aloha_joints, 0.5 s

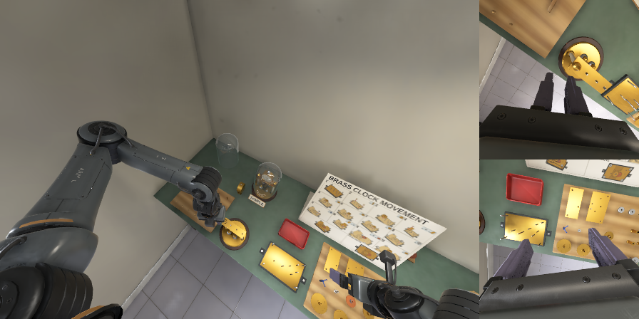R joints 90 62 -102 130 -69 -19 -46, 404 -249 261, 24 9 -97, 35 -94 0, 94. L joints 82 52 -108 127 -73 -19 10, 326 228 185, 1 -1 -100, 46 -89 1, 22. Torso joints 656. Base. Camera 221 40 879, 49 32 -81, 55 -84 0
[1.432, 0.911, -1.891, 2.225, -1.266, -0.331, 0.183, 0.24, 1.564, 1.085, -1.787, 2.260, -1.209, -0.329, -0.806, 1.00, 0.656, 0.000, 0.000, 0.000]

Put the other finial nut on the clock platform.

[1.348, 1.072, -1.828, 1.957, -1.094, -0.280, 0.366, 0.33, 1.564, 1.085, -1.787, 2.261, -1.209, -0.329, -0.806, 1.00, 0.656, 0.000, 0.000, 0.000]
